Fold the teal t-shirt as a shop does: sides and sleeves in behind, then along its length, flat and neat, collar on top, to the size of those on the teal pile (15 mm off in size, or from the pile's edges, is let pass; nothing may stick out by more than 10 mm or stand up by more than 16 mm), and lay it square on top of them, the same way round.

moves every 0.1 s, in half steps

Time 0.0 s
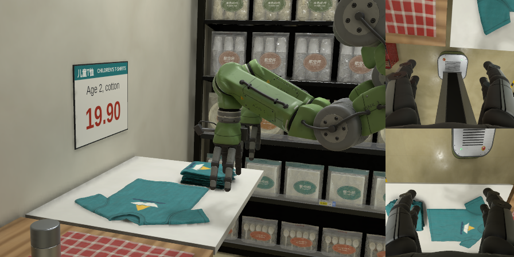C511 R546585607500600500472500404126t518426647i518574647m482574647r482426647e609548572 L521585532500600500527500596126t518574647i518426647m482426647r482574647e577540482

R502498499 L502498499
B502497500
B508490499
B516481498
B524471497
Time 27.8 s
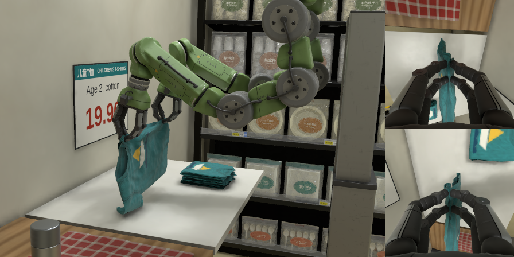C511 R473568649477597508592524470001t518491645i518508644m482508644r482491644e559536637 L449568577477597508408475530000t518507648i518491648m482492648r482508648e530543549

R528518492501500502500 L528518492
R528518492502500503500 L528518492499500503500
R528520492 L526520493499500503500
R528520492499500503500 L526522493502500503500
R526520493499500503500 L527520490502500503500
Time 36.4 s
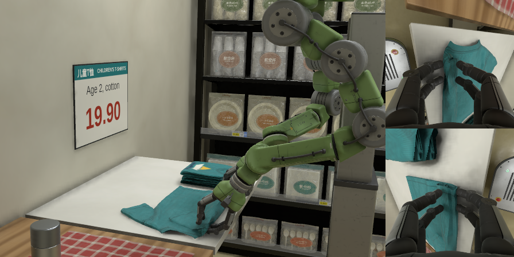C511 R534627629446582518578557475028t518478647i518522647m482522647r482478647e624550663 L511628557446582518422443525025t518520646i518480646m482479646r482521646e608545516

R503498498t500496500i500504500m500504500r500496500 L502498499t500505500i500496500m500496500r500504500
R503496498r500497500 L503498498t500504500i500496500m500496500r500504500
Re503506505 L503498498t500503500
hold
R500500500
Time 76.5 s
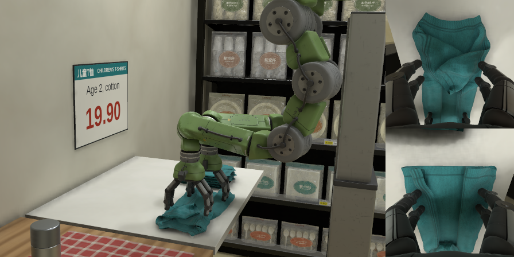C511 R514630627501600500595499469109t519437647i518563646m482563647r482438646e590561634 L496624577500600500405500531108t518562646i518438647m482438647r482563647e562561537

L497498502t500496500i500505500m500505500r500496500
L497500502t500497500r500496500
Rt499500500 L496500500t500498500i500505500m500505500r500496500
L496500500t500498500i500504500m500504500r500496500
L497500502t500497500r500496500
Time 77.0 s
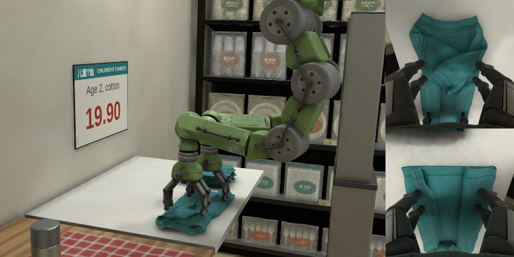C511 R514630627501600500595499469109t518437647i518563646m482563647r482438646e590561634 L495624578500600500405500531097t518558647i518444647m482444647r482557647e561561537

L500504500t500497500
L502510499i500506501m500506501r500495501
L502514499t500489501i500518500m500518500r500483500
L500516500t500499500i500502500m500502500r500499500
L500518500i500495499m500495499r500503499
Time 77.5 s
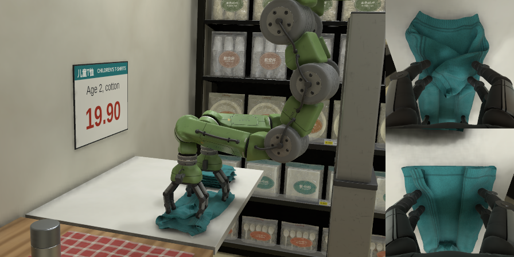C511 R514630627501600500595499469109t518437647i518563646m482563647r482438646e590561634 L495627578500600500405500531077t518549647i518456647m482456647r482545647e561562538

L503518501
L503514501
L502508499
Rt501500500 L502506499m500499500
hold
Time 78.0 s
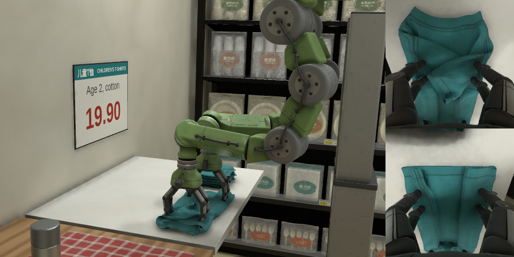C511 R514630627501600500595499469109t518437647i518563646m482563647r482438646e590561634 L495630578500600500405500531092t518554647i518446646m482447646r482553647e560562538

Li500500501
L502502499
hold
Rt499500500
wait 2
L503502498t500503500i500497500m500496501r500503500
L504502495t500504500
L505504492i500496500m500496500r500503500
L504502491t500504500i500496500m500496500r500503500
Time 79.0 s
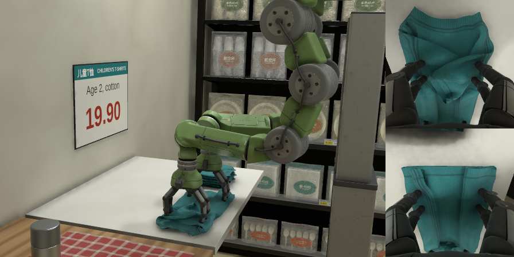C511 R514630627501600500595499469109t518437647i518563646m482563647r482438646e590561634 L495630577500600500405500531096t518557647i518444647m482443647r482555647e561562537

L504502491t500504500i500495500m500496500r500503500
Rt501500500 L504502491m500496500r500503500
L504502491
Rr500500501 L504502491
L502502492t501500500m500499499
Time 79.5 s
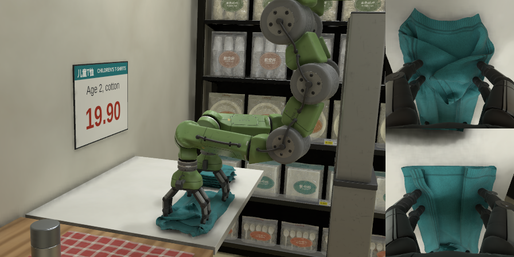C511 R514630627501600500595499469109t519437647i518563646m482563647r482438646e590561634 L495630575500600500405500531105t518561647i518440647m482440647r482558647e562562537

L500502493t501499500r500501500
L501502494i500501500m500500499
Lt500498500m500501500r500499500
Lt499494501i500508502m500508502r500492501
Lt499489501i500514502m500514502r500485501
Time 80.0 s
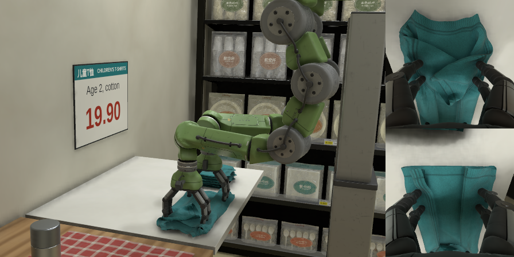C511 R514630627501600500595499469109t519437647i518563646m482563647r482438647e590561634 L495630575500600500405500531100t519557647i518441647m482442647r482555647e562562537

Lt500488501i500517502m500517502r500484501
Lt500492500i500512500m500511500r500490500
Li500506500m500505500r500496500
Li500502499m500501499r500500499
Rr500500499 Lt500499499
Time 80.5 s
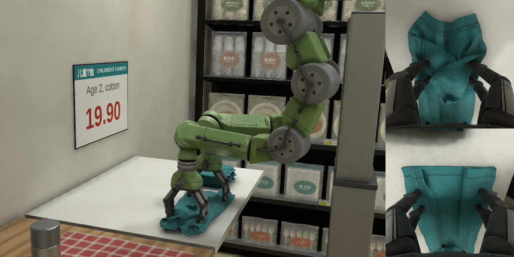C511 R514630627501600500595499469109t519437647i518563646m482563647r482438647e590561634 L495630574500600500405500531079t518547647i518453648m482453648r482544647e562562537

Lt500498499m500501499r500500499
Li500502500r500499500
Lt500499500i500501500m500501500r500499500
Lt500504500i500497500m500496500r500505500
Lt500511500i500491500m500490500r500512500
Lt500513500i500488500m500488500r500515500
Rr500500501 Li500489500m500488500r500514500
Rt499500500 Li500492499m500491499r500510499
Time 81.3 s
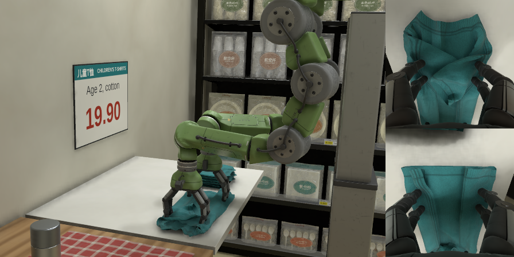C511 R514630627501600500595499469109t519437647i518563646m482563647r482437646e590561634 L495630575500600500405500531100t518558647i518442647m482443647r482557647e562562537

Li500494499m500493499
Rm500499500 Lr500501500
Lr500498500
Li500499500
L502500499i500501500m500499500
L502494499m500501500
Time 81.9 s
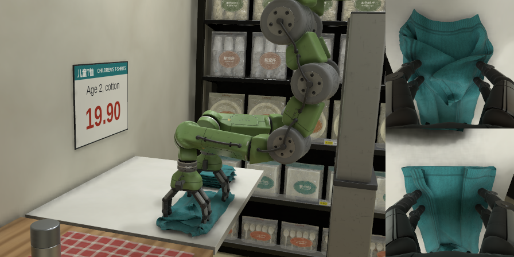C511 R514630627501600500595499469109t518437647i518563646m482562647r482438647e590561634 L495630574500600500405500531106t518559646i518437646m482437646r482560646e562562537

Rr500500499 L502488499t500501500m500500501r500499500
L502482499t500500501i500503501m500503501r500498501
L500478500
L500474500t500499500m500503500
L500476500r500499500
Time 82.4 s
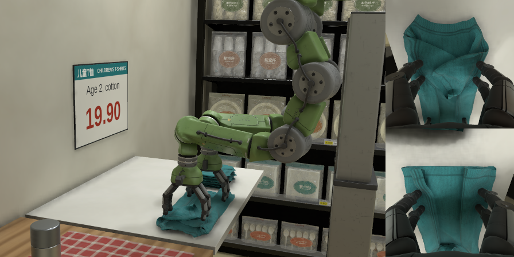C511 R514630627501600500595499469109t518437647i518563646m482562647r482438646e590561634 L495625574499600500405499531103t518559647i518440647m482440647r482558647e563561537

L502476499t500501500m500500499r500501500
Rr500500501 L500478500t500501500
L500484500
L503490501r500501499
hold
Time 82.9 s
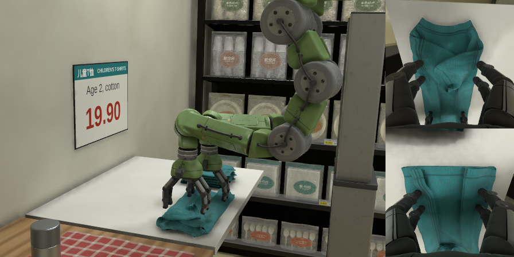C511 R514630627501600500595499469109t518437647i518563646m482562647r482437647e590561634 L495621574500600500405500531103t518560647i518441647m482440646r482559647e562560537

hold
L501504494t500499500m500501501
L504506491i500501499r500499500
L505508490t500498500i500501500m500504501r500497501
Rr500500499 L505508490m500502500r500499500
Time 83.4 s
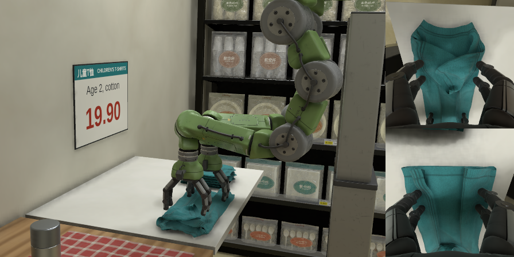C511 R514630627501600500595499469109t518437647i518563646m482562647r482438647e590561634 L495622573500600500405500531101t518559647i518442647m482441647r482559646e563560536

L505508492i500501500r500497500
L503508493r500498500
L503510493i500502500m500501500
L502510496t500499500m500502500
Rr500500501 L502510499i500500499m500501500r500501500
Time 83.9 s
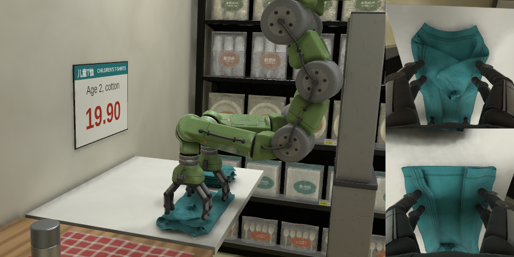C511 R514630627501600500595499469109t518437647i518563646m482562647r482438646e590561634 L496625571500600500405500531099t518558647i518443647m482443647r482556647e565561536

L502510499i500499500m500499500
L502512499i500499500m500499500
L503512501
L501512502
L500512500
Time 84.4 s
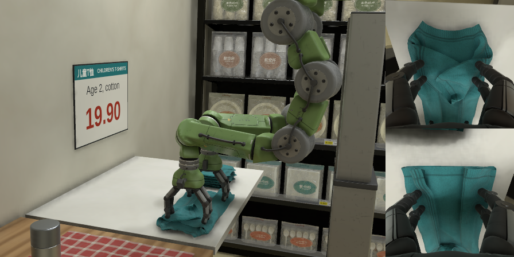C511 R514630627501600500595499469109t518437647i518563646m482562647r482438647e590561634 L496628571500600500405500531099t518557647i518442647m482443647r482557647e565561536

L502512499
L500512500
R503500501500502500500 L498508501500502500500
R503500501500504500500r500500499 L498504501500504500500i500501500
R504500500500506500500 L496502500500506500500
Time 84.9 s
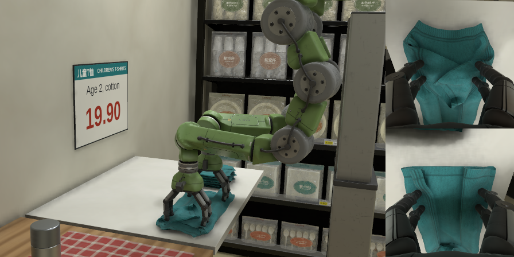C511 R514630627501600500595500468109t518437647i518563646m482562647r482438647e590561634 L496630571500600500405500532099t518557647i518442647m482442647r482557647e564562536

R505500497500508500500 L490502504500508500500m500501500
R506500498500510500500 L487502506500510500500t500501500r500501500
R506500498500510500500 L484502505500512500500
R508500497500512500500r500500501 L483502506500512500500
R510500496500514500500 L484502508500514500500m500502500
